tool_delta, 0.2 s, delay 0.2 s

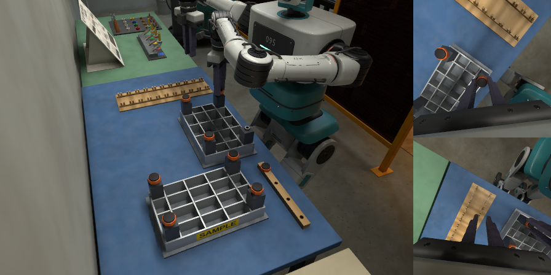R -69 493 1134, 0 100 -1, 65 -1 -76, 24. L 48 569 962, 0 100 0, 42 0 91, 32. Base. Camera 687, 0 64 76, 100 0 0

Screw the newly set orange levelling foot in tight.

R500499500 L501500503500500502514 B500500500
